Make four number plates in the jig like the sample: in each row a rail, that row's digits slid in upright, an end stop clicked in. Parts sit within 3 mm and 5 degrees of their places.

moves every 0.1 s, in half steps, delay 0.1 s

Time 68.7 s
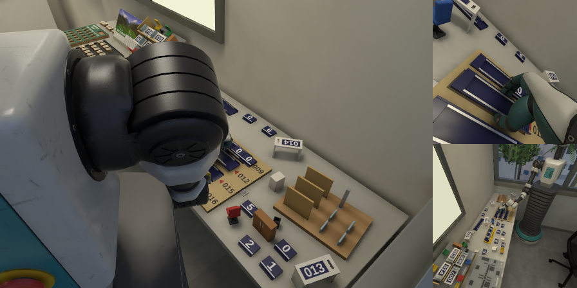C543 R500680437504600496579499561045t515518624i523577625m506577625r490542556l478542551e481615344

R494496492
R492496493
R494498498
R498500504
R496500506
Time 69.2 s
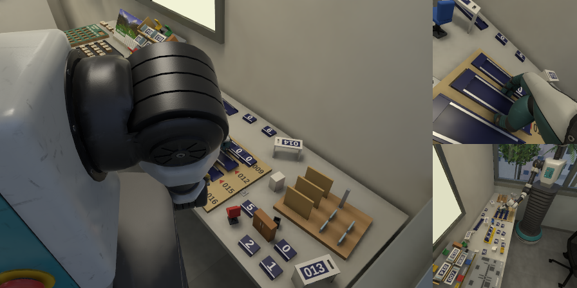C543 R499680436504600497579499561045t515518624i523577625m506577625r490542556l478542551e480615343

R494498506
R494498504
hold
hold
Rt501519497i500491499m500490498
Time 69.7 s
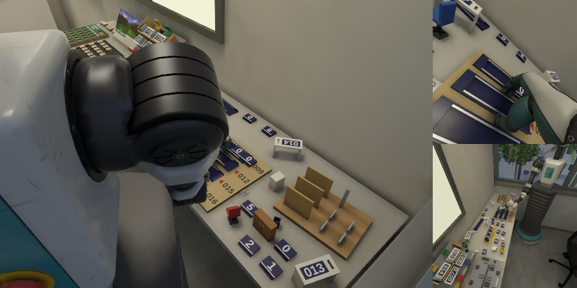C543 R498681437504600497579499561045t514517624i523578625m506578625r490542556l478542551e480614345

Rt500506499i500497499m500497499
Rt500499500i500501500m500501500
Rt500497500i500503500m500503500
Rt500495500i500505500m500505500
Rt501493500i500506500m500506500r500500503l501498502
Ri500502500m500502500r500499504l500499503
Rt502495500r500498507l501498506
R500492498r500500504l500499503
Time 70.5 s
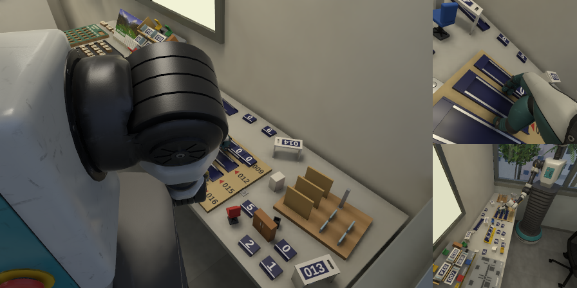C543 R498681438504600497579499561057t514512624i523584625m506584625r490542559l478541553e480614345

R504472498i501499500r500500503l501498503
R510446497r500500502l501499503
R532426498t500501500r500500502
R556418499500498500500t499502500r500500502
R578426497
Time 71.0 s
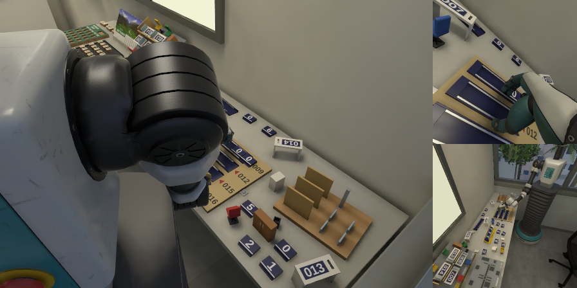C543 R501672437504600497579499561060t516508624i524583625m506583625r490541564l479539559e482615343

R590440496500498502500r500499501
R600450496t500501500
R604460496502498500500
R602468498502498500500
R596474496
